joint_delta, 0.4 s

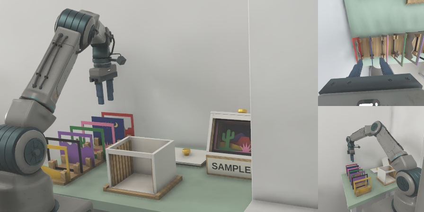R joints 3 42 30 68 -21 75 116, 660 146 1049, 0 0 -100, -100 0 0, 50. Torso joints 521. Base. Camera -743 -831 1420, 85 46 -23, 46 -88 -7

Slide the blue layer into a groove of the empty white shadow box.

R486522492492494485504500 B500500500
